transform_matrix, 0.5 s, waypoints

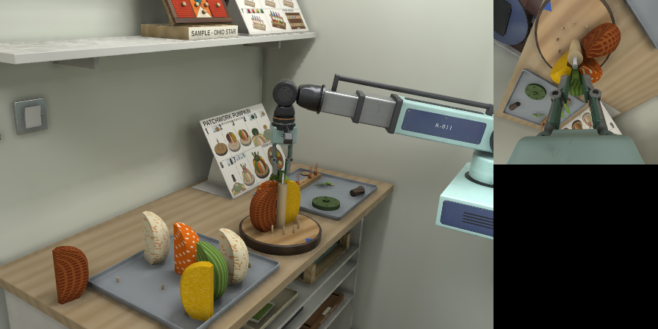R 583 293 202, 1 0 -100, 76 65 0, 24. Base. Camera -81 1462 661, 53 -79 -32, -82 -56 2
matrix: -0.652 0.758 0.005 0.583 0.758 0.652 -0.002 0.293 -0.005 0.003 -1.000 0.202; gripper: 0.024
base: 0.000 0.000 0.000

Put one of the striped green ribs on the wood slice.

matrix: -0.652 0.758 -0.007 0.583 0.758 0.652 -0.003 0.294 0.002 -0.007 -1.000 0.188; gripper: 0.000
